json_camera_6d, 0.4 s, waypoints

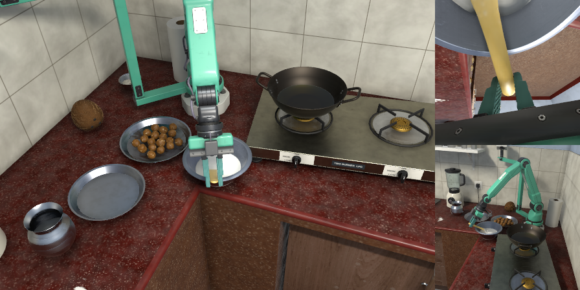R -9 94 1055, 8 98 18, 100 -9 3, 21. Camera 867, -5 -76 -65
{"arm": {"position": [-0.009, 0.094, 1.055], "rotation": [-0.046, -0.172, 0.984, 0.995, -0.090, 0.031], "gripper": 0.021}}

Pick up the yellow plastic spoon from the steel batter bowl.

{"arm": {"position": [0.004, 0.106, 1.039], "rotation": [-0.091, -0.467, 0.880, 0.994, -0.102, 0.048], "gripper": 0.000}}
